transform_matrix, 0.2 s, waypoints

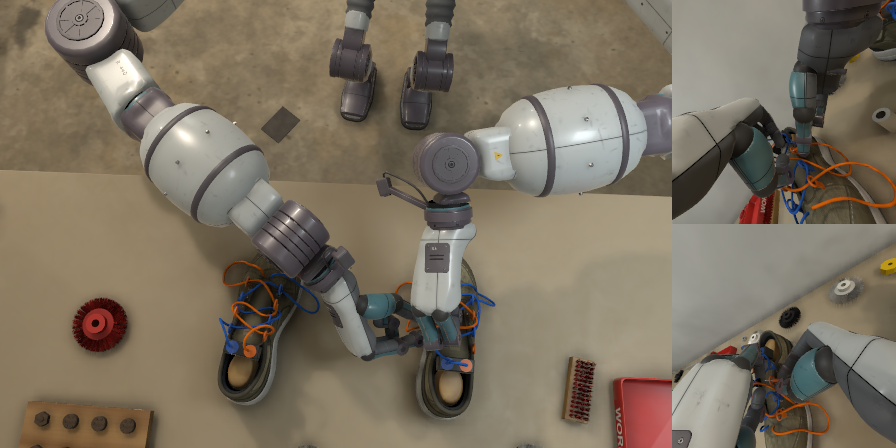R 867 105 95, -16 89 -43, 92 -2 -38, 0, tips 21 47 153, 26 66 155, 9 55 79. L 861 145 117, 41 40 -82, -91 14 -39, 4, tips 24 -41 133, 27 -76 136, 9 -54 92. Base. Camera 980 5 1023, -27 -6 -96, -16 99 -1
right matrix: 0.349 0.923 -0.164 0.867 0.458 -0.015 0.889 0.105 0.818 -0.385 -0.428 0.095; gripper: 0.000; thumb: 0.021 0.047 0.153; index: 0.026 0.066 0.155; middle: 0.009 0.055 0.079
left matrix: 0.043 -0.910 0.412 0.861 -0.907 0.137 0.397 0.145 -0.418 -0.391 -0.820 0.117; gripper: 0.004; thumb: 0.024 -0.041 0.133; index: 0.027 -0.076 0.136; middle: 0.009 -0.054 0.092
base: 0.000 0.000 0.000

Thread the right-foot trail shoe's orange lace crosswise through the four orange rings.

right matrix: 0.347 0.923 -0.164 0.867 0.459 -0.014 0.888 0.109 0.818 -0.384 -0.429 0.099; thumb: 0.022 0.060 0.149; index: 0.028 0.052 0.149
left matrix: 0.044 -0.910 0.413 0.864 -0.908 0.137 0.396 0.144 -0.417 -0.393 -0.820 0.111; gripper: 0.003; middle: 0.009 -0.055 0.093
